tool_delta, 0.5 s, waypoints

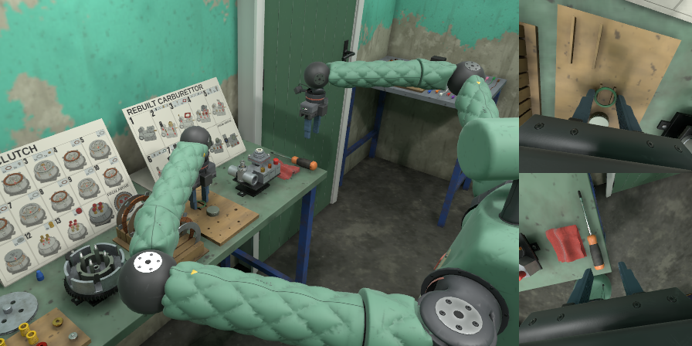R 199 654 1370, 0 100 0, 63 0 78, 46. L -170 757 1076, 0 100 0, 61 0 79, 39. Base. Camera 1626, 1 52 86, 100 -2 0

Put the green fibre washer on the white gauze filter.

R500500500 L497519449500500500496 B500500500
